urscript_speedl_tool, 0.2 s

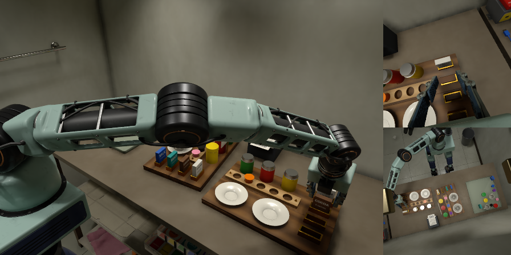R 388 551 566, 28 89 37, 80 0 -60, 55. Base. Camera 1424, -1 49 87, 100 1 0

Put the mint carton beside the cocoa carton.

speedl(in_tool([0.001, 0.000, -0.004, 0.00, 0.00, 0.00]), a=5)
rq_move(153)
set_base([0.000, 0.000, 0.00])
